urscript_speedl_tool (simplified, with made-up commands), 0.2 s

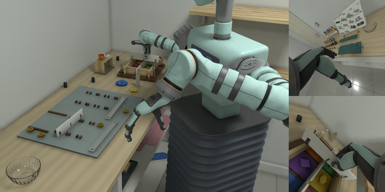R 27 732 1883, -2 100 5, 26 -5 96, 0, tips 12 32 104, 16 44 105, 3 45 105. L 12 466 665, 0 100 0, 91 0 42, 81, tips 13 10 103, 18 -89 104, 3 -90 105. Base. Camera 828, 1 48 88, 100 -2 0

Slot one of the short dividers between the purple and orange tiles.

right: speedl(in_tool([-0.001, -0.003, 0.026, 0.00, 0.00, 0.00]), a=5)
right: rq_move(255)
right: set_thumb([0.000, 0.000, 0.000])
right: set_index([0.000, 0.000, 0.000])
right: set_middle([0.000, 0.000, 0.000])
left: speedl(in_tool([0.000, 0.000, 0.000, 0.00, 0.00, 0.00]), a=5)
left: rq_move(0)
left: set_thumb([0.000, 0.000, 0.000])
left: set_index([0.000, 0.000, 0.000])
left: set_middle([0.000, 0.000, 0.000])
set_base([0.000, 0.000, 0.00])
